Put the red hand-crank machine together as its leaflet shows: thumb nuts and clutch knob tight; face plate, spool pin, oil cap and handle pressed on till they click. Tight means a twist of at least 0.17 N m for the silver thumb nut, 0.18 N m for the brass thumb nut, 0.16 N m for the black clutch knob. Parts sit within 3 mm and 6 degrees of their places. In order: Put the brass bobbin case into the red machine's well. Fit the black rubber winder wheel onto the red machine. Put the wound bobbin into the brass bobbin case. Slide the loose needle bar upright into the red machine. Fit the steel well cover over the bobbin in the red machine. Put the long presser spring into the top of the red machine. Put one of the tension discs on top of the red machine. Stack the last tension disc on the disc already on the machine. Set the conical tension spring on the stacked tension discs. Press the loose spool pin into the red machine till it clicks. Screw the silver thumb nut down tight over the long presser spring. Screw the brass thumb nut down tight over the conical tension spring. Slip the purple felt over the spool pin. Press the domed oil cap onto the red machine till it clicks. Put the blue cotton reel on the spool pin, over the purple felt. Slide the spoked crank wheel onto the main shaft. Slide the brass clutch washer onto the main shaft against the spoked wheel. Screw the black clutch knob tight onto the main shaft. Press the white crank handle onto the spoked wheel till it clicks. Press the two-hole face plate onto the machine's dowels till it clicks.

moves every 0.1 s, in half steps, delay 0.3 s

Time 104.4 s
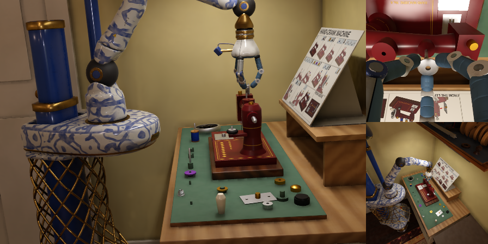C513 R549557613499600500553501585023t500482647i518511646m482511647e473470624

R495506497
R495510497
R498510498
R500510498
R500510500
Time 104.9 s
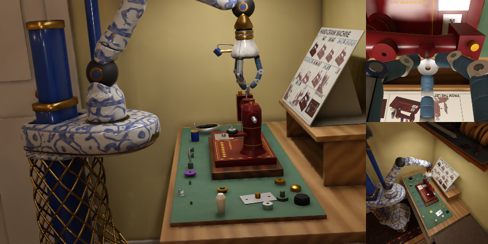C513 R549558613500600500553500585023t500482647i518510646m483510647e472470624

R500510500
R500512500
R500512500
R500510500
R500510500
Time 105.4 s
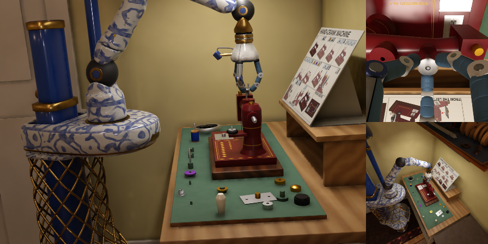C513 R549560612500600500553500585023t500482647i518510646m483510647e473470623

R500510500
R500510500
R500510500
R500510500
R500510500
